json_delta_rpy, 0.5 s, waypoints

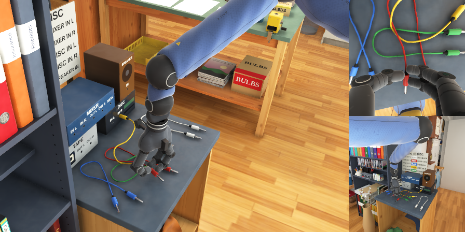R 761 -221 31, 5 2 -100, -34 -94 -3, 4, tips 0 -17 159, 15 7 161, -15 13 161. Base. Camera 370 527 873, 32 -74 -60, -89 -44 7

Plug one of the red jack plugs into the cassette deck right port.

{"arm": {"position": {"x": 29.9, "y": -0.5, "z": 10.4}, "rotation": {"roll": 5.2, "pitch": -4.4, "yaw": -31.8}, "grip": 0.00, "thumb": {"thumb_x": 0.0, "thumb_y": 4.6, "thumb_z": -2.5}, "index": {"index_x": 0.0, "index_y": -4.8, "index_z": -2.6}, "middle": {"middle_x": 0.0, "middle_y": -4.4, "middle_z": -2.1}}, "base": {"forward": 0.1, "left": 0.0, "turn_left": 0.0}}
